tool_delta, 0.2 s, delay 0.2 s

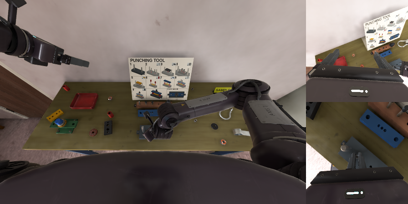R -21 595 188, -28 91 29, 71 0 70, 8. L -298 227 342, 21 74 64, 89 13 -43, 110. Base. Head 0 57. Camera 652, 0 84 54, 100 0 0

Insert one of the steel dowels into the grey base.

R492502515500498500493 L500499501 B500500500 E501499
